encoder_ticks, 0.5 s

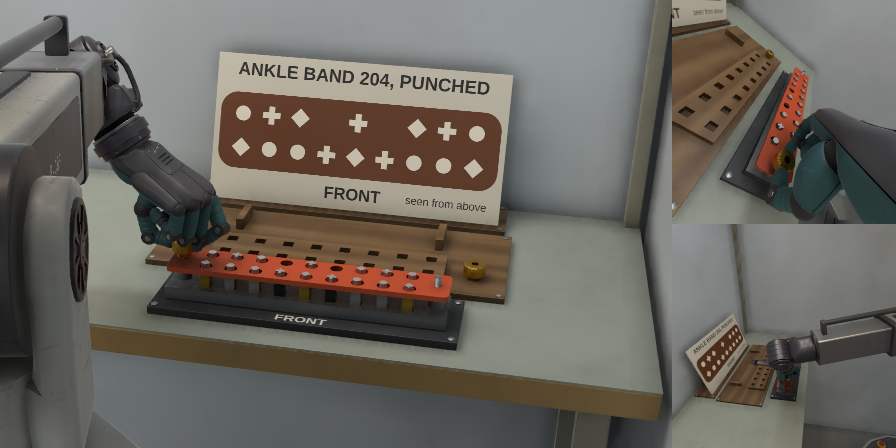R joints -37 81 175 -34 -95 113, 613 287 50, 1 1 -100, 26 -97 -1, 4, tips 17 29 104, 18 64 105, 7 33 70, -8 29 65, -17 31 56. Torso joints 696. Base. Camera -280 -465 604, 78 48 -41, 53 -84 3
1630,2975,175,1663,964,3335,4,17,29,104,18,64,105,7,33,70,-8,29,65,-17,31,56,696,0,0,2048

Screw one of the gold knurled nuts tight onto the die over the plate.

1663,2983,238,1797,770,3662,0,19,40,100,20,51,99,7,33,69,-8,29,63,-17,31,57,696,0,0,2048
